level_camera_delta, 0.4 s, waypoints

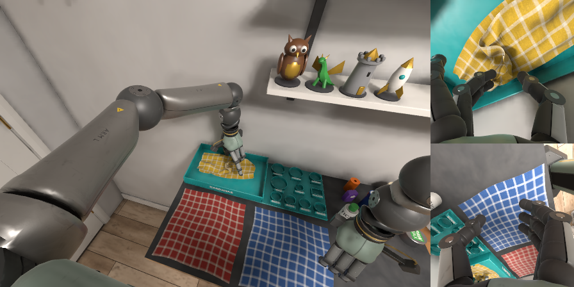R 312 533 150, -1 100 -2, -64 -3 -77, 54, tips 0 -37 145, 23 35 147, 0 35 147, -23 35 147. L 71 599 538, 9 100 1, -55 4 84, 34, tips 0 34 145, 23 -89 138, 0 -17 146, -23 -21 146. Base. Camera 651, 0 69 72, 100 0 0

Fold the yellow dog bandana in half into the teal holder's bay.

R500500500500500500501t500500500i500500500m500501500r500500500 L499498500500498501501t500500500i500500500m500500500r500500500 B500500500
